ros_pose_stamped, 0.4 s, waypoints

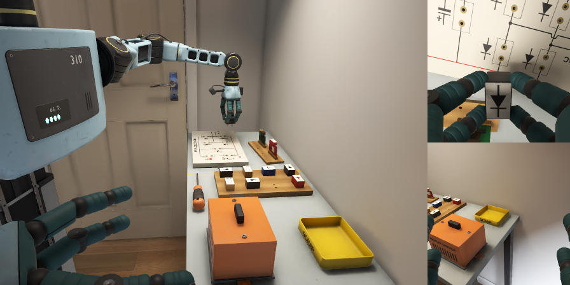R 383 -257 257, 69 71 -17, 71 -70 -2, 112, tips 19 -66 131, 19 66 131, -19 66 131, -19 -66 131. L 355 606 127, 0 -1 -100, -49 87 -1, 17, tips 19 16 130, 19 -17 131, -19 -17 131, -19 16 131. Base. Camera 481 -428 435, -17 91 -37, 98 19 1
right_pose: {position: {x: 0.3827, y: -0.2574, z: 0.2567}, orientation: {x: -0.708, y: -0.289, z: -0.590, w: 0.258}}
right_gripper: {position: 0.1117}
right_thumb: {thumb_x: 0.0186, thumb_y: -0.0658, thumb_z: 0.1312}
right_index: {index_x: 0.0186, index_y: 0.0657, index_z: 0.1312}
right_middle: {middle_x: -0.0186, middle_y: 0.0657, middle_z: 0.1312}
right_ring: {ring_x: -0.0186, ring_y: -0.0657, ring_z: 0.1312}
left_pose: {position: {x: 0.3547, y: 0.6059, z: 0.1270}, orientation: {x: 0.251, y: -0.968, z: 0.005, w: 0.001}}
left_gripper: {position: 0.0172}
left_thumb: {thumb_x: 0.0186, thumb_y: 0.0163, thumb_z: 0.1300}
left_index: {index_x: 0.0186, index_y: -0.0170, index_z: 0.1310}
left_middle: {middle_x: -0.0186, middle_y: -0.0170, middle_z: 0.1310}
left_ring: {ring_x: -0.0186, ring_y: 0.0165, ring_z: 0.1309}
base: {forward: 0.0000, left: 0.0000, turn_left: 0.000}

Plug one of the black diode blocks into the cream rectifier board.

right_pose: {position: {x: 0.3828, y: -0.2574, z: 0.2567}, orientation: {x: -0.708, y: -0.289, z: -0.591, w: 0.258}}
left_pose: {position: {x: 0.3182, y: 0.6683, z: 0.0744}, orientation: {x: 0.139, y: -0.990, z: 0.000, w: -0.001}}
left_gripper: {position: 0.0027}
left_thumb: {thumb_x: 0.0186, thumb_y: -0.0056, thumb_z: 0.1192}
left_index: {index_x: 0.0186, index_y: 0.0184, index_z: 0.1094}
left_middle: {middle_x: -0.0186, middle_y: 0.0184, middle_z: 0.1094}
left_ring: {ring_x: -0.0186, ring_y: -0.0187, ring_z: 0.1093}
base: {forward: -0.0001, left: 0.0001, turn_left: 0.000}
